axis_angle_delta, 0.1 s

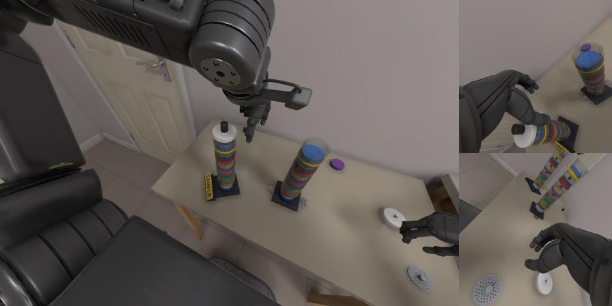R 378 -317 93, 0 0 -100, 25 97 0, 23, tips 12 21 105, 19 57 106, 5 58 105, -9 34 55, -18 33 50. L 382 99 273, 0 0 -100, -100 0 0, 54, tips 12 -6 105, 20 -72 105, 5 -73 105, -8 -34 55, -18 -32 50. Base. Camera 122 33 489, 59 29 -75, 44 -90 0

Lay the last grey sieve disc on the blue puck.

right position: -2.6 -4.6 -3.0; rotation: -0.10 0.09 0.99 3.7; gripper: 2.4; thumb: 0.0 0.0 0.0; index: 0.0 0.0 0.0; middle: 0.0 0.0 0.0; ring: 0.0 0.0 0.0; little: 0.0 0.0 0.0
left position: 0.0 0.0 0.0; rotation: 0.90 0.19 0.40 0.1; gripper: 5.4; thumb: 0.0 0.0 0.0; index: 0.0 0.0 0.0; middle: 0.0 0.0 0.0; ring: 0.0 0.0 0.0; little: 0.0 0.0 0.0
base: 0.0 0.0 0.0
